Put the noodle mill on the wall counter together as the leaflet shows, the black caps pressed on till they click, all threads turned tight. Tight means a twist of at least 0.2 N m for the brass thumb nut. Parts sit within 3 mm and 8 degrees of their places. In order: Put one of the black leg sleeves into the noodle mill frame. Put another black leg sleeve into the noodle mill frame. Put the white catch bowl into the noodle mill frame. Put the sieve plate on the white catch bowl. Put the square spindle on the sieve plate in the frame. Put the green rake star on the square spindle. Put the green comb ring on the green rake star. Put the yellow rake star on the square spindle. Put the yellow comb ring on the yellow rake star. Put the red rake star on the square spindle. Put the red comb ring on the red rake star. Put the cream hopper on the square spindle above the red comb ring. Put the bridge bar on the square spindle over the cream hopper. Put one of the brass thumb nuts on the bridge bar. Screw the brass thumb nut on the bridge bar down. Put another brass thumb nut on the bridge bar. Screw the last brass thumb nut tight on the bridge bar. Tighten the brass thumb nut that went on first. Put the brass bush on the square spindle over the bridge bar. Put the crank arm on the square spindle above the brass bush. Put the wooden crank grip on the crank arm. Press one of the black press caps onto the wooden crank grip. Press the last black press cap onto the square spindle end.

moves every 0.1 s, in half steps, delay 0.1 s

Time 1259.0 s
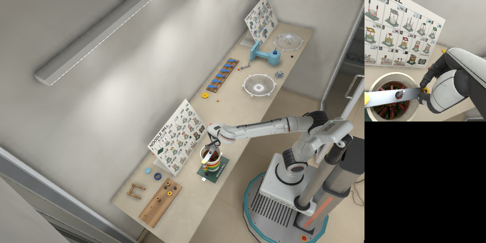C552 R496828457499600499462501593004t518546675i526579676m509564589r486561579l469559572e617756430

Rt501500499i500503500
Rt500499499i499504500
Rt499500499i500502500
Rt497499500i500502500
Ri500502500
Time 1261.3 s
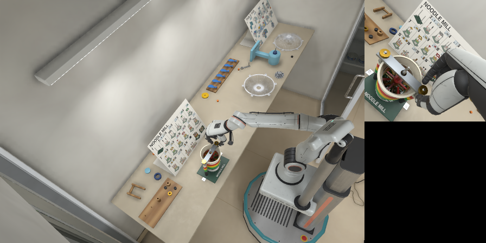C552 R498828457501600500407500536018t521539676i522594678m509561604r486557593l470555584e630759424

Rt500506500i500494500
Rt501507499i501492499
Rt501507499i501492499
Rt500501500i501493500
Rt500502499i500498499
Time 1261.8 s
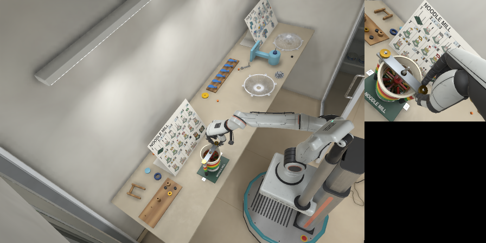C552 R498828457500600500407500536011t521543677i522589678m509561605r486557594l469555585e630759424

Rt501513496i502488496m500500497r500500498l501500498
Rt502524493i503479492m500499495r500500496l501501496
Rt503529490i504474490r500500496
Ri504476491m500500495r500500496l501501496
Rt503529491m500500495r500500496l501501497
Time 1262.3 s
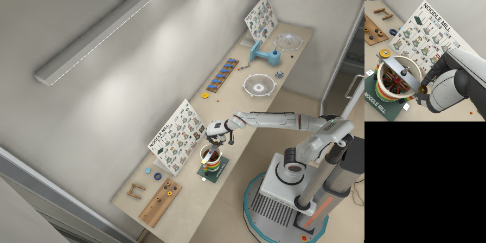C552 R498828457500600500407500536008t521544676i522585677m509561601r486557590l470556581e631759424

Ri504476491r500500496l501501497
Rm500500496r500501496l500501497
R501500501500504500500m500500496r500501496l500500497
R501500501499518499500t502527490m500500496r499501496l500501497
R499500501499530499500t502520494i503483495m500500496r499501496l500501497
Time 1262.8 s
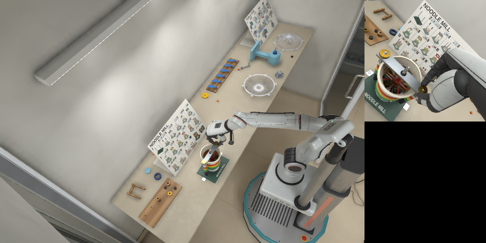C552 R498828457499600500407499537007t522545676i522585677m510561595r486558584l470558576e631759424

R500500503500536500500t502513496i502489497m500501496r499501497l500501497
R500500503501538499500t504516495i502487496r500502498l500501498
R500502503501536499500t505519494i502484494m499502498
R502502504501536499500t503521493i502481493r500502499
R503500506501536499500t505524492i503479492
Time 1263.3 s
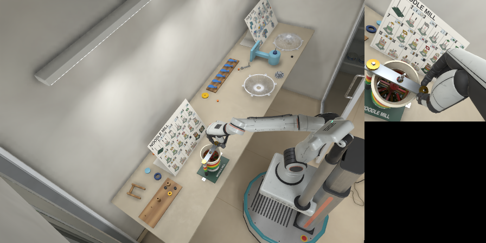C552 R498828456499600499424500565007t520545676i523584677m509563589r486560580l469559573e629758427

R502500507501536499500t506527491i503477491
R504500507501538499500t508528491
R504500507501538499500t510527491
R506500508500538497500
R507500507500534497500
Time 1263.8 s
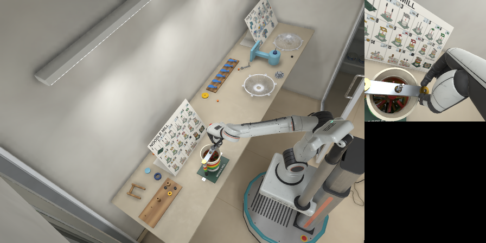C552 R497828457499600500450499586007t515545676i523583677m509564589r486561579l469560572e622757429

R503502503500520500500t512528491
Rt507519495i502486495
Rt502505499i500497499
Rt501499500i500501500
Rt501499500i500501500
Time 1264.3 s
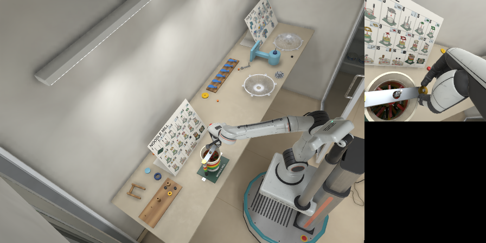C552 R498828457499600500464500593009t516544676i523584677m509564589r486561579l469560572e618756430

Rt502498500i500502500
Rt501498500i499502500
Rt503496500i499506500m500500503r500499502l500499502
Rt505496500i499507500m500496506r500496505l500499504
Rt506497501i499506501m500500508r500497508l500498506
Rt506499501m500500505r500499505l502496506
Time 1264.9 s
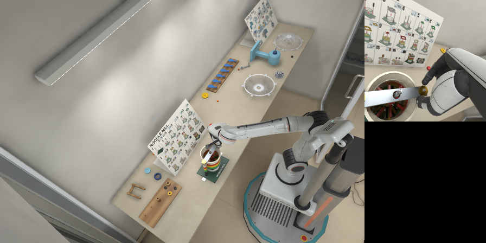C552 R498828457499600500464500593018t518537676i522592677m509561593r486558583l469558575e618756430

Rt505501501m500501510r500500503l501498506
Rr500500503l501499505
Rt503503500m500500507l500500503
Rr500500503l501500502
Rt503503499r500500503l501500502
Rt503504499r500500503
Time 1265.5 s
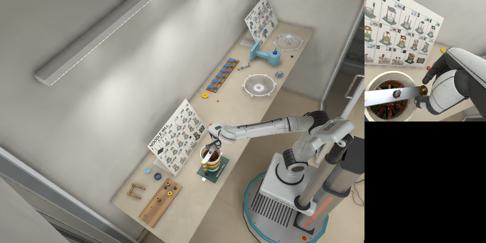C552 R498828457499600500464500593020t522536677i521594678m509562605r486557590l470555583e618756430

R500498503r500500503
R500498503500490500500
R499498501500460500500t503504500
R500500500500432500500
R503500500500426500500t501504499
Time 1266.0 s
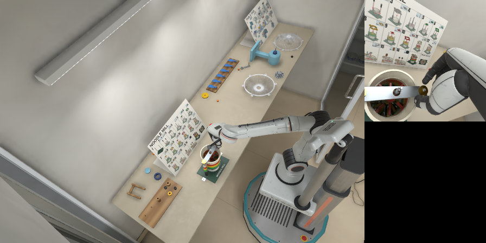C552 R498828457500600500452500588019t523538677i521594678m509562605r486557594l470555585e621757429

R504498501500438503500t499503499
R503498500499446504500t498500500
R503498500499448501500t497498500
R503496503499456501500
R503496503499476504500
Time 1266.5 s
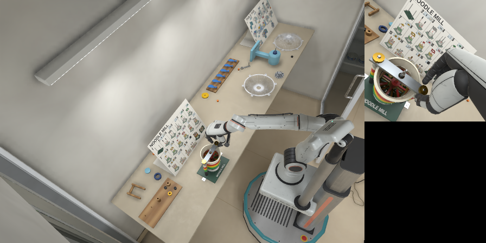C552 R498829457501600500411501545016t523540676i521594678m509562605r486557594l470555585e630758425

R501498501i501500500m499500500
hold
Rt500503501i501495500
Ri500495500
Rt500504500i500495500
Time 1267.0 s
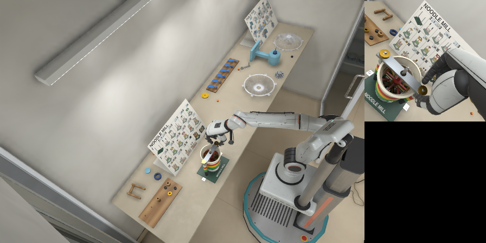C552 R498828457499600500407500536016t522540676i523593678m508562605r486557594l470555585e630759424

Rt500501500i500494500
hold
Ri500497500
Rt500511497i501492497m500500499r500500498l500500499
Rt501522494i502482493m501500496r500500496l500500496
Rt503531490i504473489m501500495r500500496
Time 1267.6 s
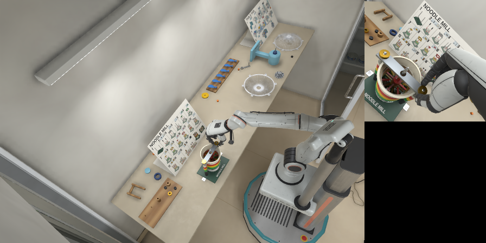C552 R498828457499600500407499536011t522542677i523586678m508562605r486557594l470556585e630759424

Ri504475490m500500495r500500496l501501496
Rt502525492i503480493m500500495r500500496l501501496
Rt502517495i502487496m500500496r500500496
Rt501514496i501490497m500500496r500501496l500501497
Ri502488497m500500496r499501496l500501497
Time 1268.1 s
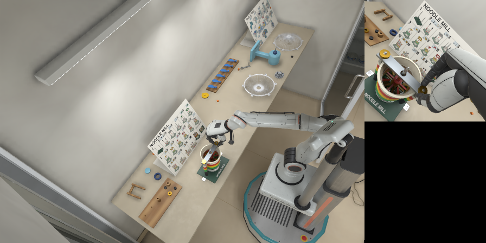C552 R498828457499600500407499536009t521543677i522584678m509562597r486557587l470557578e631759424

R501500501501508499500t501515496i502488496m500500496r499501496l500501497
R501500501500528497500m500500496r499501496l500501497
R500502503499546499500t501514496i501489496m500500496l500501497
R500500503500552500500t503516496i502486496m500501497r500502498l500501498
R500500503501560499500t505521494i502483494
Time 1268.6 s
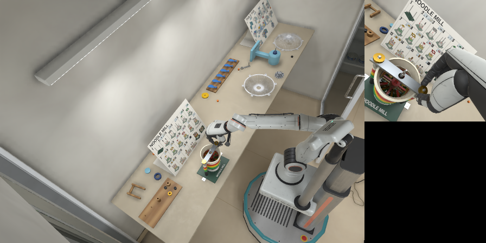C552 R498828457500600499415500553009t519543676i523584677m509563591r486558581l469559574e630759426

R500500506501570499500t505523493i503481493m500501499r500502499
R502500507501564499500t505525492i503478492
R504500507501538499500t509528491i504476491
Rt507519495i501484495
Rt503505499i499497499
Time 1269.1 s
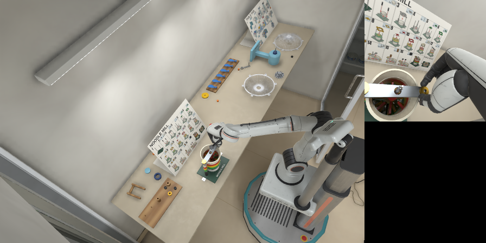C552 R497828457499600499452500588007t515544676i524583677m509564589r486560580l469559572e621757429

Rt502499500i499502500
Rt502499500i500502500
Rt500499500i500502500
Rt500499500i500502500
Rt501496500i499506500m500500503r500499502l500499502
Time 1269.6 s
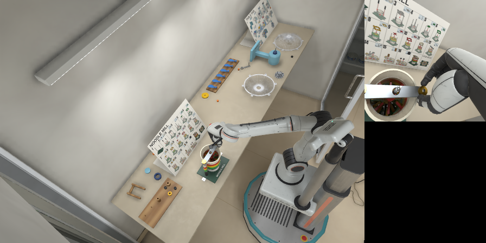C552 R498828458499600500453500588012t517541676i524586678m509564589r486560580l469559572e621757429

Rt503496500i498507500m500496506r500499505l501496504
Rt505496500m500500507r500498505l501497507
Rt504499500i499503500m500497507r500498509l501499504
Rt502501500m499500510l501500503
Rr500499506l501500502
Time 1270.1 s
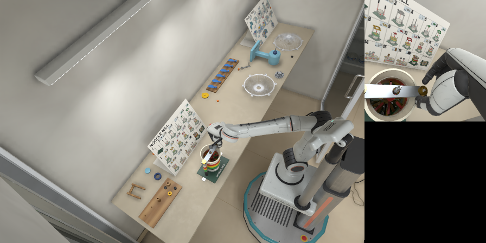C552 R498828458500600500453500588019t521537676i522594678m509561598r486557588l469556579e621757429

Rm499502505l500500502
Rm500501502r500500503l500500502
Rt500502500l500500503
R501494501
R501484501l501500502
R501474501l501500502
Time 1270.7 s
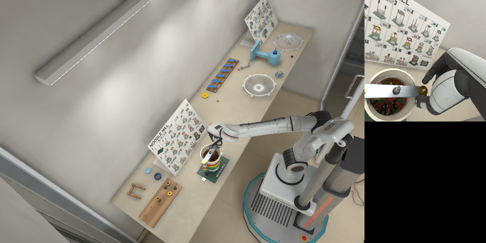C552 R498828457500600500453500588018t521538677i522594678m509561605r486557594l469556583e621757429

R501470501
R500474500
hold
R501496501
hold
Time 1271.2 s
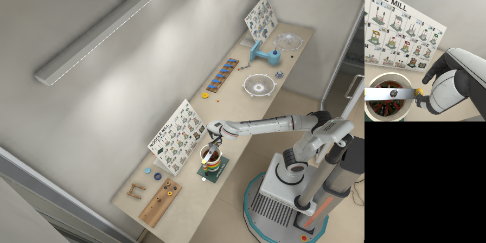C552 R498822457499600500453500588018t521539677i522594678m509561605r486557594l470556585e621757429

hold
Rt500499500i499501500
Rt500492502i499511503
Rt499474503i498529503
Rt500462502i499539501
Rt501460498i501536497
Rt501470495i501525495
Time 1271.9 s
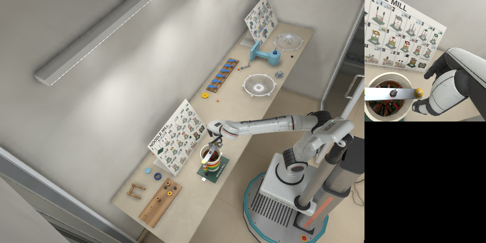C552 R498822458500600500453500588057t520514680i520623681m509562605r486557594l470556585e621757429

hold
Ri500506498
hold
hold
hold
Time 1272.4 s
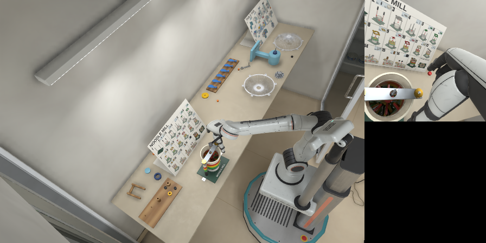C552 R498822458500600500453500588098t521484675i521647677m509562605r486557594l470556585e621757429

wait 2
R491498489500498500500t500510501i500496501
R478498476500494500500t500515501i500490501
R462500458499488501500t500516501i500488501
R451500445497482503500t500514500i500490499
R440498435497478503500t500514500i500491499
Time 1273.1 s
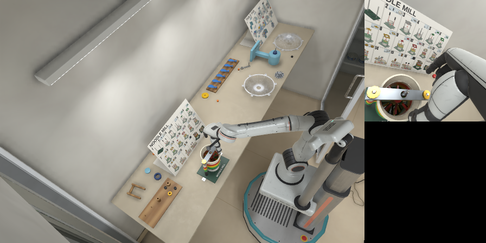C552 R492822451499600499447500585076t522501676i521634678m509562605r486557594l470556585e618756430

R436500428496478504500t500514500i500489500
R432500424496478504500t500513500i500487500
R432498424496478504500t500511495i500487500
R430498425494476506500t500510489i500488494
R430500425494476506500t500508486i500488485
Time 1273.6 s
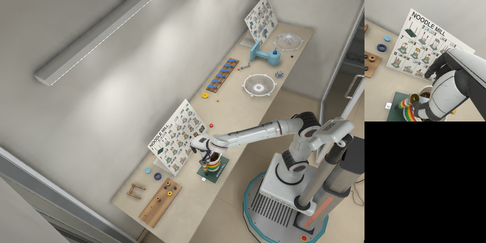C552 R473822430498600497431501572045t522522674i521615678m509562605r486557594l470556585e605756429

R432504429494476506500i502488480
R429512432494476506500t501504490i502490485
R426524438494478506500t502508492i501497493
R425536445493476504500t501506494i500497499
R425550456493478504500
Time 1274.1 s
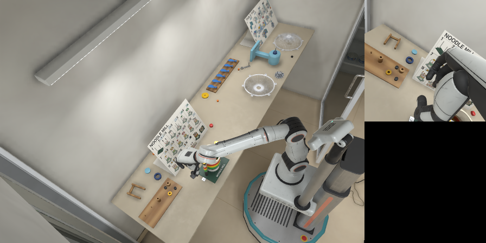C552 R454826410497600493416501555026t523533656i523599656m509562605r486557594l470556585e589758425

R430560469494480506500i500498500
R432570479494482506500
R435576487494482506500t501501500
R438580493496484504500
R439578492496486504500
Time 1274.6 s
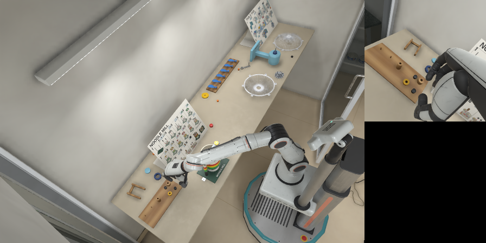C552 R434844402497599489407502538023t524535654i524597656m509562605r486557594l470556585e571765422

R446570493496486504500
R453560497497488506500
R465544499497492506500
R479528499496494504500
R492510500
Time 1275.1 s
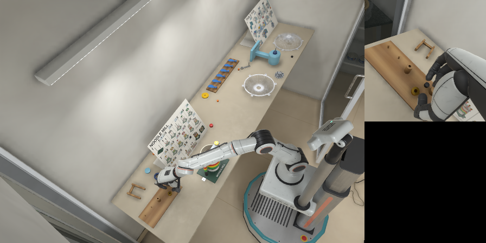C552 R421861400498599486404501527023t524535654i524597656m509562605r486557594l470556585e556774421

R499502501
hold
hold
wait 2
R504496501
hold
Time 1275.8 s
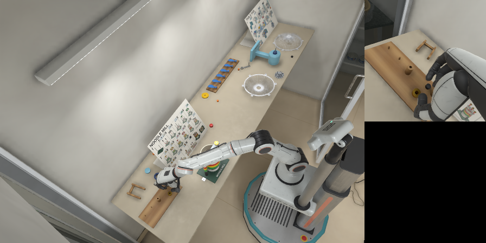C552 R420862400496599485404501527023t524535654i524597656m509562605r486557594l470556585e555774421

hold
hold
R503510500
R503524497501500501500
R503538494
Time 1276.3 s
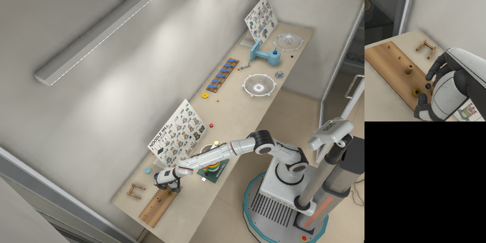C552 R420864400496599486404500527023t524535654i524597656m509562605r486557594l470556585e555774421

R501540493
R501536496
R501524499
R503510500
hold
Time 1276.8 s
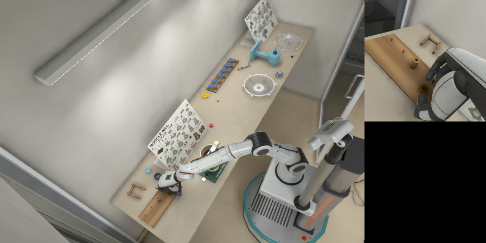C552 R420873399496599486404500527023t524535654i524597656m509562605r486557594l470556585e552777420

hold
Rt500503500i500497500
R503498500t500505500i500495500
hold
Rt500503500i500495500
Rt500502500i500495500
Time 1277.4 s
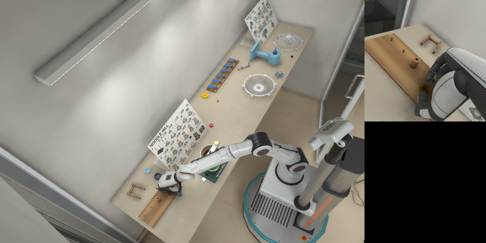C552 R420873398496599486404500527016t524540655i524593657m509562605r486557594l470556585e552777420

Rt500502500i500495500
Rt500502500i501495500
Rt500503500i501495500
Rt500503500i501495500
Rt500504500i500495500
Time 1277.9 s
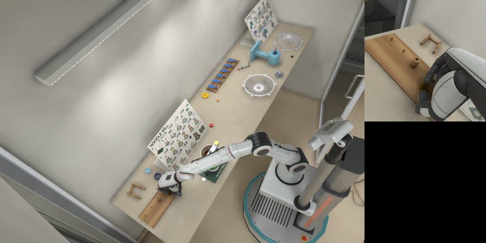C552 R420873398496599486404500527009t524543655i525586657m509562605r486557594l470556585e552777420

Rt500499500i500499499
Rt500502499i500497498m500500499r500500498l500500499
Rm500500496r500500496l500500496
Rt501504499i501496499m500500495r500500496
Rm500500495r500500496l501501496
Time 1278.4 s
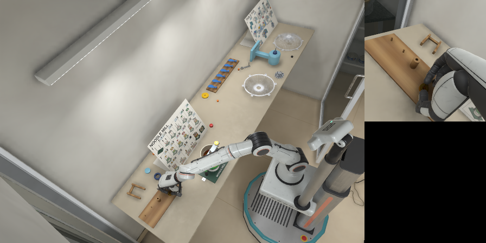C552 R420873398496599486404500527007t524544655i525584656m509562602r486557591l470556582e552777420

Rt500504499i500495499m500500495r500500496l501501496
Rt500505498i501495498m500500496r500500496
R503496500t500506498i501494498m500500496r500501496l500501497
R504482501t500507497i501494497m500500496r499501496l500501497
R507464504500502500500i501493497m500500496r499501496l500501497
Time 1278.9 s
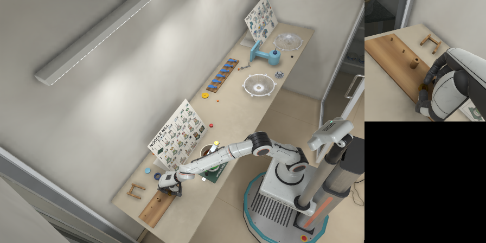C552 R420873398496599486404500527007t525544655i526583657m509562595r486557585l470557577e552777420

R520438514m500501496r499501497l500501497
R536422523500502500500
R547412531500502500500t500507498m500502498r500502498l500501498
R553412534501502499500
R559414540500504497500
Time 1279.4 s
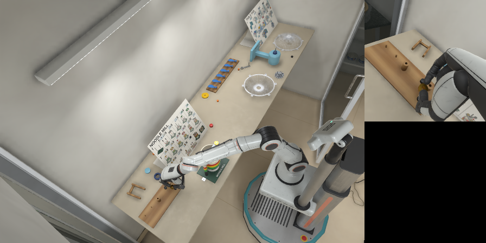C552 R428855404495599486404499529007t524545655i526583657m509563590r486559581l469559573e562769423

R566418544500504497500t501507497m500500499r499502499
R570426548500504497500
R576432551500504497500
R582442553500504497500
R588450556501504499500
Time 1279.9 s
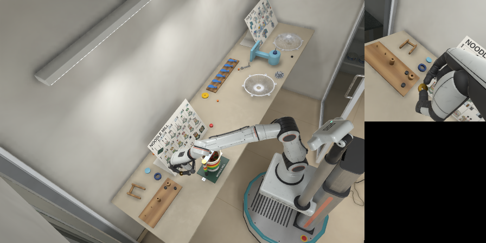C552 R447835416495599486405500533007t524545655i526583657m509564589r485561580l469559573e582760427

R588456556501504499500
R588456559500504497500
R586458557500504497500
R588460559500506497500
R588460559
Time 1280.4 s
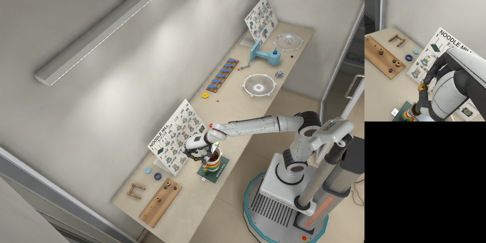C552 R469824432493599486407499537007t524545655i526583657m509564589r485561580l469559573e607756430

R588458559501504496500
R580462552501504496500
R565472542501504496500
R537498525
R513520510
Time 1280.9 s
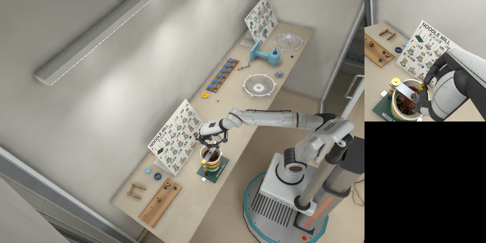C552 R489815445493599486409500540007t524545655i526583657m509564589r485561580l469559573e626758426

R500518503501500499500
hold
R501498501
hold
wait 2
R500500500
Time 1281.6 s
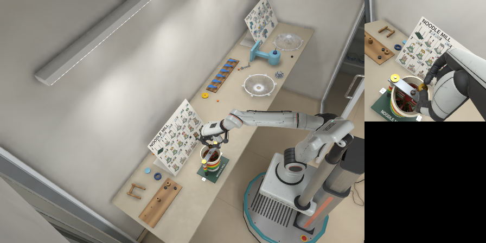C552 R490818446494599487409500540007t524545655i526583657m509564589r485561580l469559573e627758426

hold
hold
hold
R498504496496500502500
R494508492492500503500
R494512492490500502500
